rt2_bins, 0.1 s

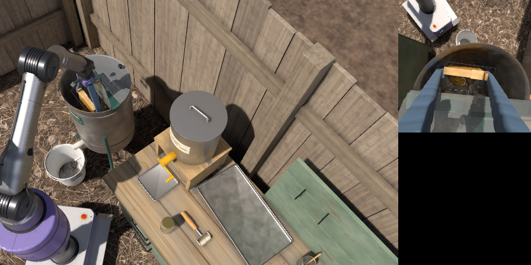R 773 -100 869, 7 8 -99, 68 73 10, 172. Camera -337 -641 2837, 45 -6 -89, 9 -99 11

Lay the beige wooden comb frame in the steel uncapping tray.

0 128 127 139 128 128 128 36
